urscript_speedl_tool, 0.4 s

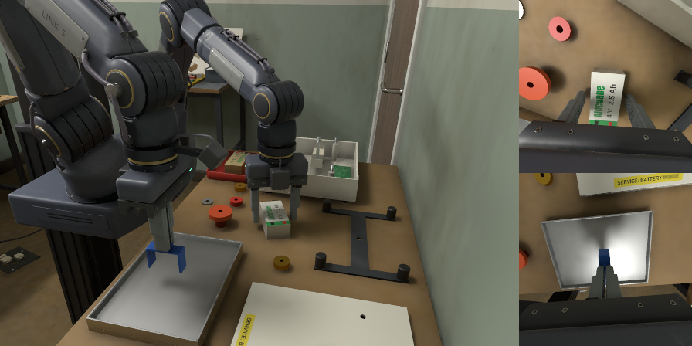R -134 310 430, 0 100 0, -23 0 -97, 3. L 33 376 610, 0 100 0, 99 0 15, 64. Base. Camera 1254, 0 43 90, 100 -1 0

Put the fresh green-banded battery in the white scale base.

speedl(in_tool([0.000, 0.000, 0.000, 0.00, 0.00, 0.00]), a=5) # right
rq_move(255) # right
speedl(in_tool([0.001, 0.000, -0.001, 0.00, 0.00, 0.00]), a=5) # left
rq_move(175) # left
set_base([0.000, 0.000, 0.000])
